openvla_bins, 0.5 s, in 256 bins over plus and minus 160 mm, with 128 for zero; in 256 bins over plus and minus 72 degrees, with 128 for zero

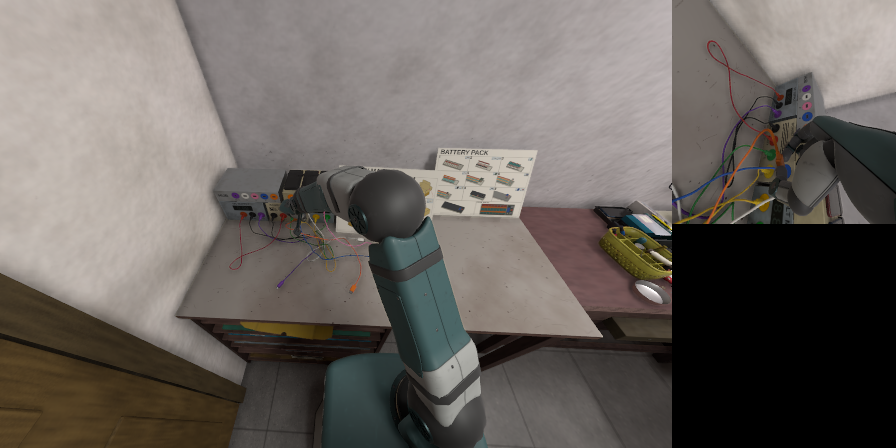R -143 -24 845, 21 36 91, -86 -38 34, 2, tips 17 34 107, 20 57 108, 6 45 62. Base. Camera 757, 0 -68 -74

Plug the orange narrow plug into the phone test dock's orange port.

101 94 160 177 121 91 0 129 128 128 128 128 128 128 128 128 128 128 128
